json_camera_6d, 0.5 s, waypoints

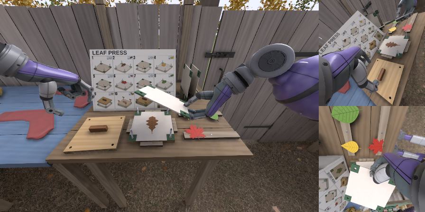R 90 -12 376, -87 -6 49, 7 97 23, 0, tips 20 58 115, 22 67 125, 4 66 126, -13 66 121. L -248 1 318, 0 82 57, -56 47 -68, 42, tips 15 -8 117, 15 -86 119, 6 -44 74, -10 -40 66. Base. Head 0 35. Camera 336, 0 -82 -57
{"right": {"position": [0.090, -0.012, 0.376], "rotation": [0.484, -0.237, 0.842, 0.067, 0.970, 0.234], "gripper": 0.000, "thumb": [0.020, 0.058, 0.115], "index": [0.022, 0.067, 0.125], "middle": [0.004, 0.066, 0.126], "ring": [-0.013, 0.066, 0.121]}, "left": {"position": [-0.248, 0.001, 0.318], "rotation": [0.828, 0.323, -0.458, -0.560, 0.475, -0.679], "gripper": 0.042, "thumb": [0.015, -0.008, 0.117], "index": [0.015, -0.086, 0.119], "middle": [0.006, -0.044, 0.074], "ring": [-0.010, -0.040, 0.066]}, "base": [0.000, 0.000, 0.000], "head": [-0.001, 0.611]}

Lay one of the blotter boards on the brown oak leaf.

{"right": {"position": [0.044, -0.001, 0.405], "rotation": [0.333, -0.528, 0.781, 0.315, 0.843, 0.436], "gripper": 0.000, "thumb": [0.024, 0.079, 0.098], "index": [0.021, 0.047, 0.118], "middle": [0.004, 0.063, 0.125], "ring": [-0.013, 0.062, 0.120]}, "left": {"position": [-0.248, 0.002, 0.317], "rotation": [0.821, 0.329, -0.467, -0.571, 0.471, -0.672], "gripper": 0.042, "thumb": [0.015, -0.008, 0.117], "index": [0.015, -0.086, 0.119], "middle": [0.006, -0.044, 0.074], "ring": [-0.010, -0.040, 0.066]}, "base": [0.000, 0.000, 0.000], "head": [0.000, 0.611]}
